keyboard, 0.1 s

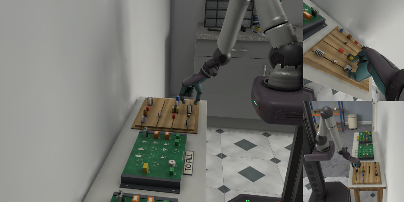R 163 530 1230, -3 100 1, -98 -3 19, 21, tips 15 22 124, 15 72 125, 6 43 74, -10 41 66, -22 39 59. Base. Camera 586, 0 39 92, 100 1 0

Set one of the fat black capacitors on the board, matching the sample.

> f4 x1
